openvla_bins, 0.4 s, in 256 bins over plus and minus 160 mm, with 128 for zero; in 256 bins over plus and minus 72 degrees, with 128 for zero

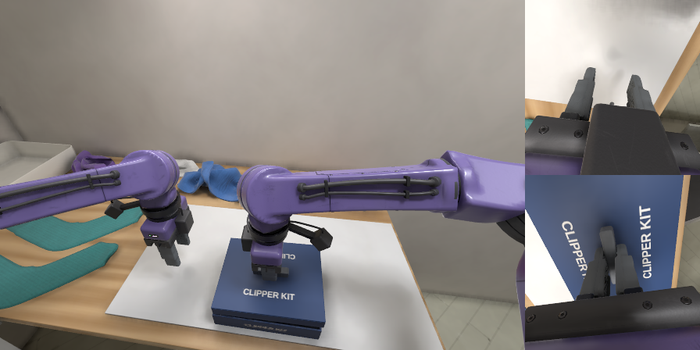R 15 190 461, 4 79 61, -13 61 -78, 13. L -186 165 508, 0 80 59, -12 59 -80, 43. Base. Camera 522, 0 -81 -59

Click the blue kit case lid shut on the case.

125 131 128 128 128 129 23 128 128 128 128 128 128 118 128 128 128
